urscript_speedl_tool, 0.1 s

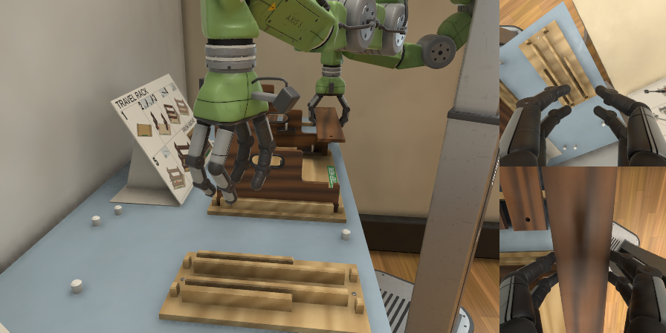R 259 339 1223, 1 100 1, 99 -1 -13, 71, tips 18 -44 146, 18 44 146, -18 44 147, -18 -44 146. L -22 213 460, 0 100 0, -62 0 -79, 36, tips 18 26 146, 18 -26 147, -18 -26 147, -18 26 147. Base. Camera 458, 0 38 93, 100 0 0

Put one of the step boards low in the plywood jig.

speedl(in_tool([-0.233, 0.003, 0.010, 0.00, 0.00, 0.00]), a=5) # right
rq_move(141) # right
set_thumb([0.000, 0.000, 0.000]) # right
set_index([0.000, 0.000, 0.000]) # right
set_middle([0.000, 0.000, 0.000]) # right
set_ring([0.000, 0.000, 0.000]) # right
speedl(in_tool([0.000, 0.000, 0.000, 0.00, 0.00, 0.00]), a=5) # left
rq_move(183) # left
set_thumb([0.000, 0.000, 0.000]) # left
set_index([0.000, 0.000, 0.000]) # left
set_middle([0.000, 0.000, 0.000]) # left
set_ring([0.000, 0.000, 0.000]) # left
set_base([0.000, 0.000, 0.00])
